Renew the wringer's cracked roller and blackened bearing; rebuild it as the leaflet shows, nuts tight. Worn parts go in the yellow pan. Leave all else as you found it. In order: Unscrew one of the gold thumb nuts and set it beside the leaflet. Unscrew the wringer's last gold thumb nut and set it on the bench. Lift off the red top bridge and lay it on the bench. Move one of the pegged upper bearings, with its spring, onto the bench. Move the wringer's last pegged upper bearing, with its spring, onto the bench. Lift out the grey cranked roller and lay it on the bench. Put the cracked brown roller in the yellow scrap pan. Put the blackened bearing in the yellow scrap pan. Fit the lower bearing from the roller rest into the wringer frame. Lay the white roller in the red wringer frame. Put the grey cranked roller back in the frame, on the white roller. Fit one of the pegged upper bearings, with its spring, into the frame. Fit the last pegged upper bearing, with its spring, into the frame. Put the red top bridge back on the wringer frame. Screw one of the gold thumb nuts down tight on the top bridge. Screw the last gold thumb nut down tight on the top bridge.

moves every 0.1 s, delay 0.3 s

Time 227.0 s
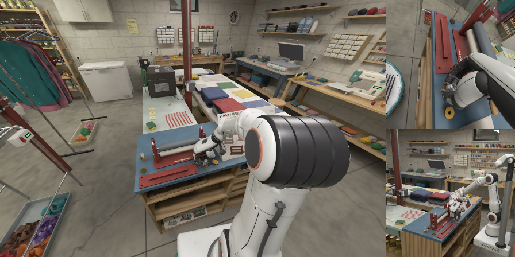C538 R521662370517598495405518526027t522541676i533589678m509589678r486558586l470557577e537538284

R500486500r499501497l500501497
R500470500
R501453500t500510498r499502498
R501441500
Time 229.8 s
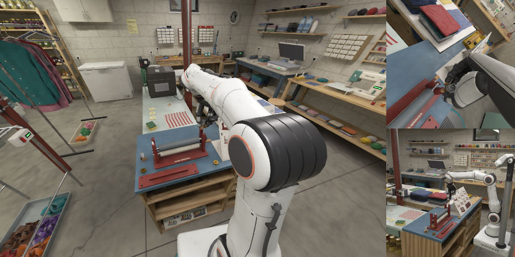C538 R518610401485598492585517550027t521541676i533589678m509588678r485560580l469559572e531538284

hold
R500500499499499500500
hold
R501499499
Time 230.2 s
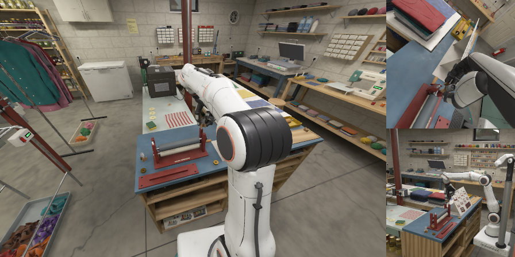C538 R518611405483599496594517529027t521541676i533589678m509588678r485560580l469559572e527541293

R501499498
R502505498501499500500
R503513498502497500500
R503519498
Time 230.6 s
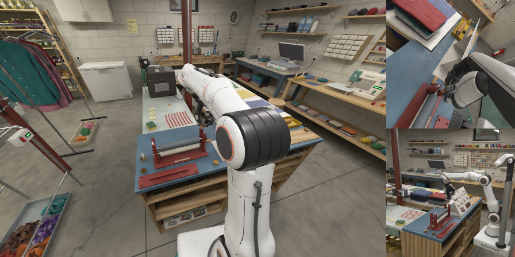C538 R518611405483599495594517530027t521541676i533589678m509588678r485560580l469559572e527541294

R502522499501499500500
R502524499
R502523499
R502521500
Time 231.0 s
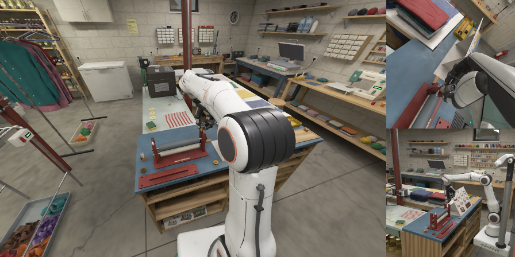C538 R519618404484599496593517533027t521541676i533589678m509588678r485560580l469559572e528541292

R502519500
R502516499
R501513499
R501508499
